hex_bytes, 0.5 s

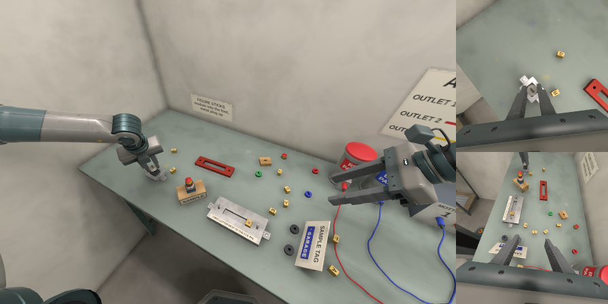R 285 385 258, -50 82 28, 49 0 87, 69. L -306 529 459, -12 94 31, 88 -5 48, 26. Base. Head 8 44. Camera 1436, 0 70 72, 100 0 0

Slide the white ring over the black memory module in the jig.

8008008008008008007537BB80B8A688484A832FFF800800800800800
